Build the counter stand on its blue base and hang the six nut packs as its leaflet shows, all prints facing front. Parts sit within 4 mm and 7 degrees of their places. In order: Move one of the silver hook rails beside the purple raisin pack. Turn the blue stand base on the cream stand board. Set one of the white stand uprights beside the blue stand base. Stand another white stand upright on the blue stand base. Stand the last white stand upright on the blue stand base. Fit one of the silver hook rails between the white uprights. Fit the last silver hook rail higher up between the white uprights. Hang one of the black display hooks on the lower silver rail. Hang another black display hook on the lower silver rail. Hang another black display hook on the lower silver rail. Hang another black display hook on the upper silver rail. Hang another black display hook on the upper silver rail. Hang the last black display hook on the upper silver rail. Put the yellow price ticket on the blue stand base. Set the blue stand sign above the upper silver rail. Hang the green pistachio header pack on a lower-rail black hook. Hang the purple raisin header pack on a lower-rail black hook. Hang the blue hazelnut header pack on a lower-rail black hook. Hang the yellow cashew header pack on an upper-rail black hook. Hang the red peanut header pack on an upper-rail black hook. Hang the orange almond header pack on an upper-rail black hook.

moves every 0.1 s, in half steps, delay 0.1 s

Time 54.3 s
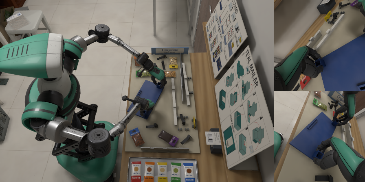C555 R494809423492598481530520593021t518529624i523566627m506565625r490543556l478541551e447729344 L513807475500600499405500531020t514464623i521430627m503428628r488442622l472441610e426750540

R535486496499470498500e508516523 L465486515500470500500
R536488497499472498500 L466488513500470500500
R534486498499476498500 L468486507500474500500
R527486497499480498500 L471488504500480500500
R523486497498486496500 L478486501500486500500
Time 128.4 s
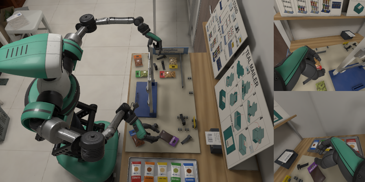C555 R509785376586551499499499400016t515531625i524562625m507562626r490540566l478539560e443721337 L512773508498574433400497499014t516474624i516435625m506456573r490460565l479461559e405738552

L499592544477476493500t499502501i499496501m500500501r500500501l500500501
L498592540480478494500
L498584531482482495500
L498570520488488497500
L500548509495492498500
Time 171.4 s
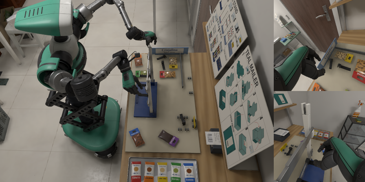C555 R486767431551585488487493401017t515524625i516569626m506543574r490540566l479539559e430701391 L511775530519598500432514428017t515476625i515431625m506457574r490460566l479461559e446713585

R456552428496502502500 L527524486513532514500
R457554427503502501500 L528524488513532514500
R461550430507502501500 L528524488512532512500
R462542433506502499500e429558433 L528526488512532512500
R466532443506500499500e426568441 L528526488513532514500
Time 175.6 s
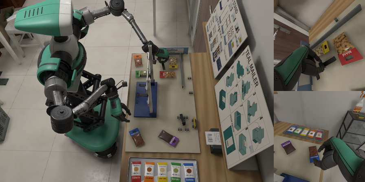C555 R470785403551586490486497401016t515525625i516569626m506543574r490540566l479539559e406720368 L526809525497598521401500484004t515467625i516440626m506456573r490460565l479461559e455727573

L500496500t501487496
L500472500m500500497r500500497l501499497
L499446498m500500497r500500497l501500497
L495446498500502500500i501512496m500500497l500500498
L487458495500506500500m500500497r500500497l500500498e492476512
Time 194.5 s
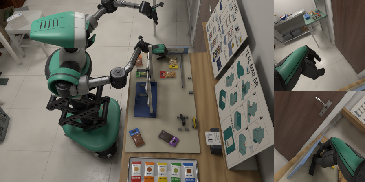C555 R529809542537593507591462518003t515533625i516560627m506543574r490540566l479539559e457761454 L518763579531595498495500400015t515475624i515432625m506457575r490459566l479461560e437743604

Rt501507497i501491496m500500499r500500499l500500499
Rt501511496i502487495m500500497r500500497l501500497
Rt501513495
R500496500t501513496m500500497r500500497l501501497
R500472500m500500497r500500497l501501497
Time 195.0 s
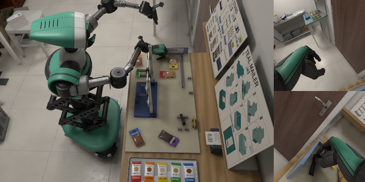C555 R529809542537593507591462518002t515534624i516559626m506543571r490540563l479539556e457761454 L518763579531595498495500400015t515475624i515432625m506457575r490459566l479461560e437743604

R497446499m500500497
R494448496m500500497r500500497l500500498
R487458490503502501500
R468466477m500500497r500501497l500500498
R449468463504502500500
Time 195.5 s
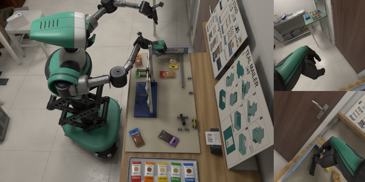C555 R525797539537593508591462517002t515534624i516559626m506544567r491540559l479540553e459755449 L518763579531595498495499400015t515475624i515432625m506457575r490459566l479461560e437743604

R436468454506502499500
R430464450507502501500m500500497r499501498l500501499
R429458448504502505500
R434450448503504507500e499484442
R444436450502506510500m500501499r500502499l500501499
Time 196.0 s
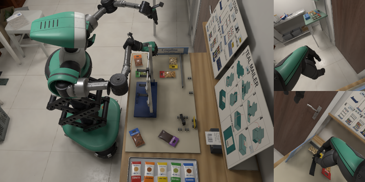C555 R507786526536592513592463513002t515534624i516559626m506544563r490542556l479541551e460750431 L518763579531595498495499400015t515475624i515432625m506457575r490459566l479461560e437743604

R452426451499506513500
R463414455496506517500
R474408459495508519500
R482402464494508522500
R487400466493508525500
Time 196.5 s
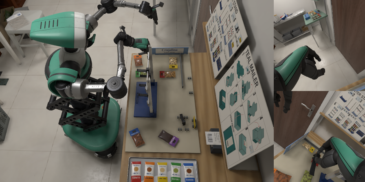C555 R498764514522597509597477507003t515534624i516559626m506545563r490543556l478542551e459739424 L518763579531595498495500400015t515475624i515432625m506457575r490459566l479461560e437743604

R492400466493508525500e485428505
R494400466493508523500e473406499 Le502502499
R493402459494508520500e463402494
R490406452495508518500e467430490
R487422436494508516500e474458481
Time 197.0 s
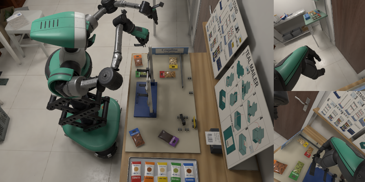C555 R494737503502600502600498500003t515534624i516559626m506545563r490543556l478542551e452718423 L518763579531595498495499400015t515475624i515432625m506457575r490459566l479461560e437743604

R486440423495508513500e468460462
R481468412498508505500e467474438
R478492409498508496500e462490418
R486512408498506494500e460502413
R498518416499504494500e465512424
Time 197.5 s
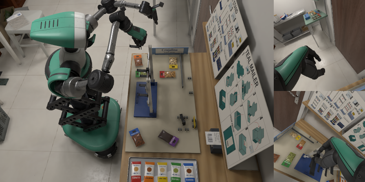C555 R490730480500600500600500493003t515534624i516559626m506545563r490543556l478542551e442713405 L518763579531595498495499400015t515475624i515432625m506457575r490459566l479461560e437743604

R517518438500502496500
R530514463498502496500t503512497
R524508485
hold
hold
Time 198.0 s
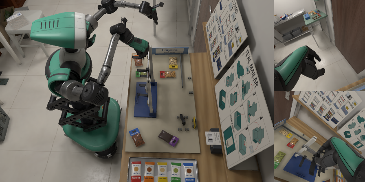C555 R494734470502600500600498492003t516534625i516559626m506545563r490543556l478542551e440716398 L518763579531595498495499400015t515475624i515432625m506457575r490459566l479461560e437743604

hold
hold
hold
R498498501t500512496
hold
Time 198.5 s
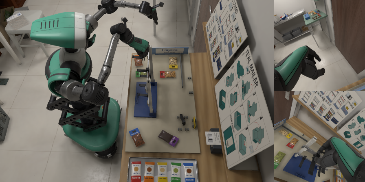C555 R494733470502600500600498492003t516534625i516559626m506545563r490543556l478542551e440716398 L518763579531595498495500400015t515475624i515432625m506457575r490459566l479461560e437743604

hold
hold
R512500502498500496500
R523500503498500494500
R529502501498500496500
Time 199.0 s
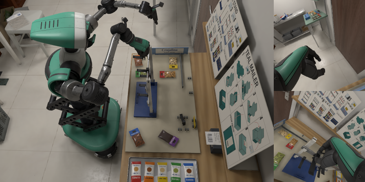C555 R497733471505600499600495492003t515534624i516559626m506545563r490543556l478542551e440716399 L518763579531595498495500400015t515475624i515432625m506457575r490459566l479461560e437743604

R528502499
R519506498499500498500
R506510499
R500510500
R497510499
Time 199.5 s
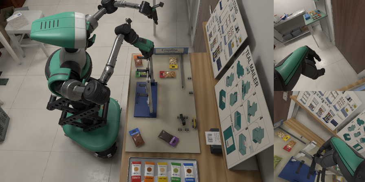C555 R501735471506600498600494492003t515534624i516559626m506545563r490543556l478542551e441717399 L518763579531595498495500400015t515475624i515432625m506457575r490459566l479461560e437743604

R499510498
R500512500
R500514500
R500518500
R500518500
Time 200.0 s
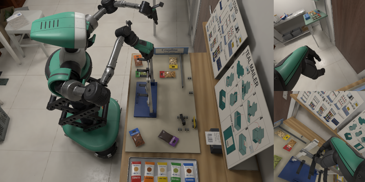C555 R501739470506600498599494492003t515534624i516559626m506545563r490543556l478542551e442719398 L518763579531595498495500400015t515475624i515432625m506457575r490459566l479461560e437743604

R500518500
hold
hold
hold
Rt501508498i501490497 L514496522496502500500
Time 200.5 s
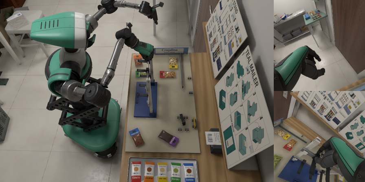C555 R501741470506600498599494492003t515534624i516559626m506545563r490543556l478542551e442720398 L518763579531595497494499400015t515475624i515432625m506457575r490459566l479461560e437743604

Rt500503499i500497499 L529494546492506501500
R498500501t500499500i500501500 L539496564494508507500e496492502
Rt500499500i500501500 L547500573500508511500e508490492
Rt500498500i500502500 L551502578505506511500e518492486
R499494498t500498500i500502500 L553506577508502509500e525492478
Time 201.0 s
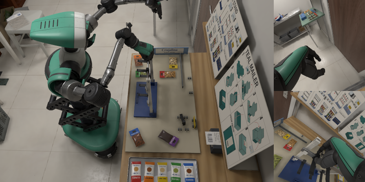C555 R501742470506600498600494492006t515532625i516561626m506545563r490543556l478542551e442720398 L530763598523597494489497401015t515475624i515432625m506457575r490459566l479461560e438742603

R498468501t500495500i499506500m500500502r500499501l500499501 L552506575510498502500
R496440502i499506499r500499502 L547504569506494493500
R497446499m500499507r500498506l500499504 L538504558503492486500
R501456493i500501500m500499504r500499504l501499504 L530500544502492484500
R514474472500496500500m500498505r500499507l501499506 L517500523
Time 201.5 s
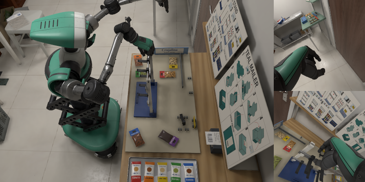C555 R501730470506600498600494492013t515527624i515567625m507544568r490541560l478540554e441715400 L541764613529596498494500400015t515475624i515432625m506457575r490459566l479461560e443742599

R527488451503494501500i500499500m500499504r500499505 L507500506500498496500
R538500431503492501500r500499504l500499504
R542504421502492499500l500500502
R545508417500492500500m500501502r500500501l500500501
R545510413501492502500
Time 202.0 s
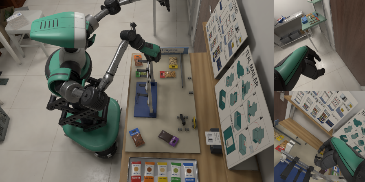C555 R512730450504600500600496500013t515527624i515567625m507543573r490540566l478539559e438721391 L542764614531595499494500400015t515475624i515432625m506457575r490459566l479461560e443742599

R542514410501494506500
R538520407498496510500m499501501
R527526406496502515500
R513532405495506518500
R495534408495508509500m500500501e473514468
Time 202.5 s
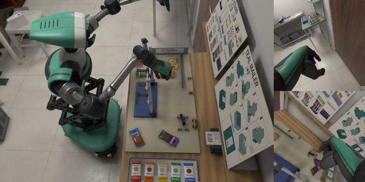C555 R519737424492600498600508500013t515527624i515567625m506544574r490540566l478539559e435727386 L542764614531595499494500400015t515475624i515432625m506457575r490459566l479461560e443742599

R480532413497510497500e452520451
R469526418500508489500
R467524425500506485500
R470520437500506485500
R475516452501504487500
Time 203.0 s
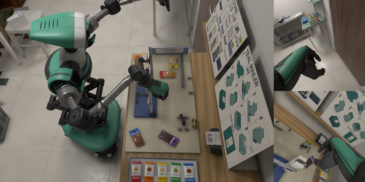C555 R512744405502600498600498493013t515527624i515567625m506543574r490540566l478539559e420735372 L542764613531595499494500400015t515475624i515432625m506457575r490459566l479461560e443742599

R484506474501502493500
hold
R501500502
hold
hold
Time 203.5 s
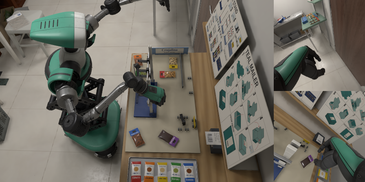C555 R510745402505600498600495492013t515527624i515567625m506543574r490540566l478539559e416737370 L542764614531595499494500400015t515475624i515432625m506457575r490459566l479461560e443742599

hold
B500497500
B500489500
B500478500
B500467500
B500457501
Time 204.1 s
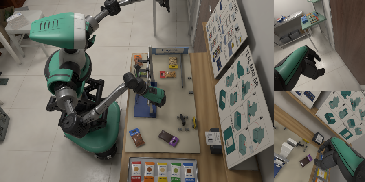C555 R510745394505600498600495492013t515527624i515567625m506543574r490540566l478539559e416736361 L542764606531595498494500400015t515475624i515432625m506457575r490459566l479461560e443742590

B500449501
B501444501
B501441500
B500440500
B500442501
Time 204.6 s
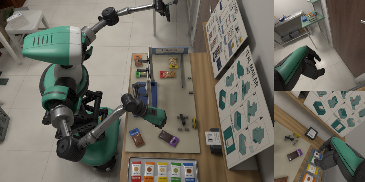C555 R509745366505600498600495492013t515527624i515567625m506543574r490540566l478539559e415736330 L540764578531595499495500400015t515475624i515432625m506457575r490459566l479461560e441742560

B500447501
B500453500
B500461500
B500471500
B500483500
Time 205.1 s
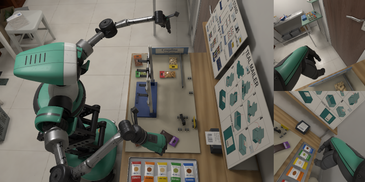C555 R508745338505600499600495493013t515527624i515567625m506543574r490540566l478539559e414736307 L539763550531595499495501400015t515475624i515432625m506457575r490459566l479461560e440742536

B500493500
hold
hold
hold
hold
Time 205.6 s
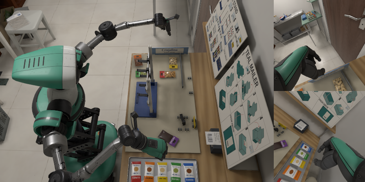C555 R508745338505600498600495493013t515527624i515567625m506543574r490540566l478539559e414736305 L538764550531595499495500400015t515475624i515432625m506457575r490459566l479461560e440742534

hold
hold
hold
R501502502 L500502500
R502516499e511528500 L502514499e510536498
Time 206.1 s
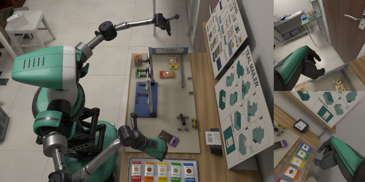C555 R508745337505600498600495493013t515527624i515567625m506543574r490540566l478539559e414737305 L538764549531595499495500400015t515475624i515432625m506457575r490459566l479461560e440742534

R504534498501500502500e522558499 L504534498501500502500e518576496
R506552499e525576498 L504554500e521596498
R506554499e523578497 L504556500e519596498
R500540500e519564498 L501540502500500500500e517580499
R496534500e519560498 L496532502e518576496
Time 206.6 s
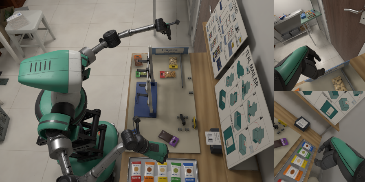C555 R509757337504600498600496493013t515527624i515567625m506543574r490540566l478539559e419755304 L539776549529596499495500400015t515475624i515432625m506457575r490459566l479461560e445764533

R496530500e522562499 L496530500e519578494
R496526500e524560500 L497526499e522578490
R496512500e525550502 L497510499501500497500e527568486
R496496500499500498500e517526504 L497496499e520540485
hold
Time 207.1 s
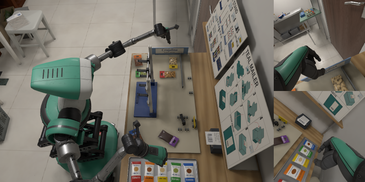C555 R508764337504600498600495493013t515527624i515567625m506543574r490540566l478539559e425768305 L539782549531595499495500400015t515475624i515432625m506457575r490459566l479461560e450783531

hold
hold
hold
R504520498505506496500t500497500i500502500
R504536494510512489500
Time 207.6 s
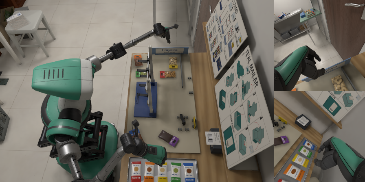C555 R508764337507600499599493491014t515527625i515567625m506543574r490540566l478539559e423769304 L539781549531595499495500400015t515475624i515432625m506457575r490459566l479461560e450782530

R504548489514516483500i500502500
R506554489515518478500 L498498501
R509560490516520478500
R509560492518520477500
R507560491517518479500
